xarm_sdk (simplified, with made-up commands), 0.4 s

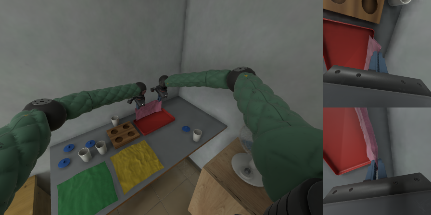R 1024 -380 148, 33 8 -94, 92 22 34, 7. L 978 -182 150, 33 8 -94, 91 22 34, 2. Base. Camera 152 -40 742, 75 -31 -59, -38 -92 0
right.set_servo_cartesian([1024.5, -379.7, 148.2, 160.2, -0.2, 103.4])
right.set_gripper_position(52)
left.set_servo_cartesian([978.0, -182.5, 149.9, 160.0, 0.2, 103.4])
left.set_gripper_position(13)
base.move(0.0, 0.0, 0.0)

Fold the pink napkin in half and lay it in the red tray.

right.set_servo_cartesian([1024.3, -379.9, 148.6, 160.1, -0.1, 103.4])
right.set_gripper_position(35)
left.set_servo_cartesian([977.6, -182.5, 149.8, 159.9, 0.1, 103.4])
left.set_gripper_position(15)
base.move(0.2, 0.0, 0.0)
